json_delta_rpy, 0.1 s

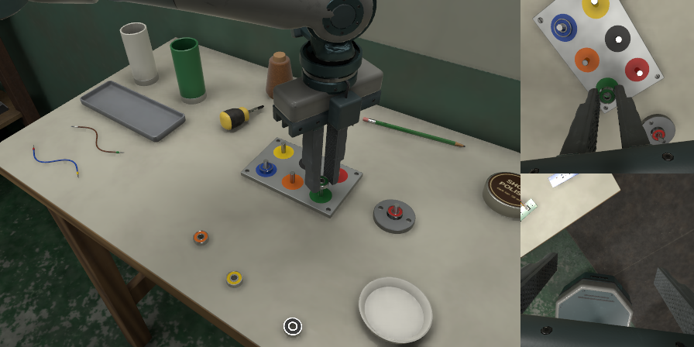R 710 4 1017, 0 0 -100, 0 -100 0, 128. L 620 592 845, 0 0 -100, 97 26 0, 21. Camera 453 177 1293, 13 70 -70, 97 -23 -5

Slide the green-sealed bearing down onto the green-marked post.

{"right": {"position": {"x": 0.0, "y": -0.1, "z": 0.0}}, "left": {"position": {"x": 0.0, "y": -0.1, "z": -1.0}, "grip": 0.00}}
